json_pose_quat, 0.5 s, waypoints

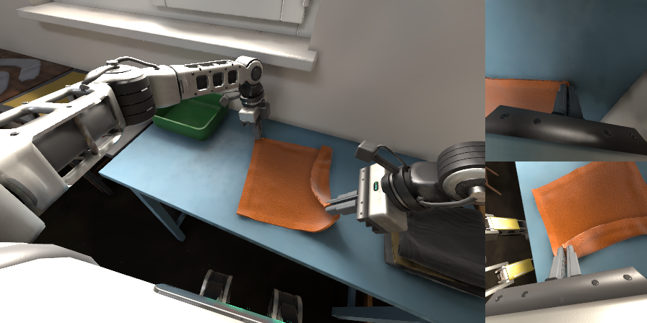R 325 -128 863, 8 46 -88, 98 -17 0, 5. L 566 79 805, -3 -20 -98, 99 -15 0, 2. Base. Head 14 52. Camera 113 19 1232, 60 15 -78, 25 -97 0
{"right": {"position": [0.325, -0.128, 0.863], "rotation": [0.155, -0.744, -0.624, -0.183], "gripper": 0.005}, "left": {"position": [0.566, 0.079, 0.805], "rotation": [0.067, 0.755, 0.648, -0.077], "gripper": 0.002}, "base": [0.000, 0.000, 0.000], "head": [0.248, 0.900]}

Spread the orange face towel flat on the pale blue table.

{"right": {"position": [0.321, -0.170, 0.843], "rotation": [0.232, -0.700, -0.624, -0.258], "gripper": 0.006}, "left": {"rotation": [0.067, 0.756, 0.647, -0.076], "gripper": 0.003}}
